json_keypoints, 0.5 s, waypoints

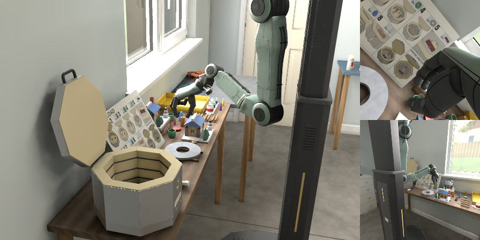R 449 -159 167, 12 -11 -99, 98 16 10, 30, tips 20 32 149, 31 80 150, 8 80 150, -13 48 79. Base. Camera -12 1526 846, 25 -89 -38, -96 -27 1
{"arm": {"points": [435.1, -146.3, 285.1, 424.7, -162.9, 164.1, 473.4, -155.1, 169.0], "thumb": [19.6, 31.6, 148.6], "index": [30.9, 80.4, 150.2], "middle": [7.9, 80.2, 149.8], "ring": [-13.4, 48.4, 79.4]}, "base": [0.0, 0.0, 0.000]}

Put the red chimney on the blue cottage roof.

{"arm": {"points": [484.2, 26.7, 292.4, 473.2, 16.5, 170.9, 517.0, 38.4, 175.0], "thumb": [19.3, 31.8, 148.6], "index": [30.9, 79.6, 150.2], "middle": [7.9, 80.1, 149.7], "ring": [-13.1, 48.6, 79.0]}, "base": [-0.1, 0.0, 0.000]}
